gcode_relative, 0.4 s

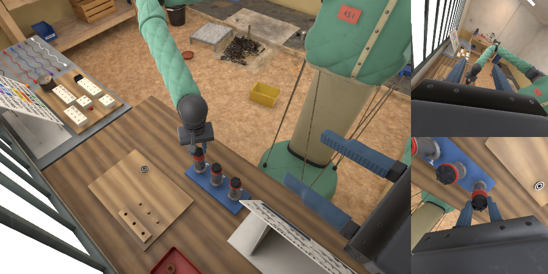R 675 -261 161, 0 0 -100, 74 -67 0, 33. L 839 93 637, -18 -98 -10, -95 15 26, 60. Base. Camera 1029 100 888, -45 -41 -79, -62 78 -5

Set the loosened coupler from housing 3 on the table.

T1 G91 G1 X-5.6 Y-5.9 Z8.0 A0.1 B0.1 C-1.5 S1.0
